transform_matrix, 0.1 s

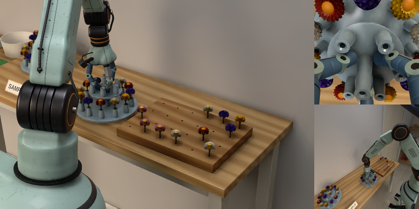R 393 204 935, 2 -3 -100, 48 88 -2, 26, tips 0 -23 146, 17 10 146, -18 11 146. Base. Camera -748 -852 1713, 70 52 -48, 59 -81 -1
matrix: -0.880 0.476 0.016 0.393 0.475 0.879 -0.033 0.204 -0.030 -0.022 -0.999 0.935; gripper: 0.026; thumb: 0.000 -0.023 0.146; index: 0.017 0.010 0.146; middle: -0.018 0.011 0.146
base: 0.000 0.000 0.000

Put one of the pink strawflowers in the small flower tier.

matrix: -0.880 0.476 0.016 0.393 0.475 0.879 -0.034 0.204 -0.030 -0.022 -0.999 0.951; gripper: 0.032; index: 0.021 0.013 0.146; middle: -0.020 0.012 0.146
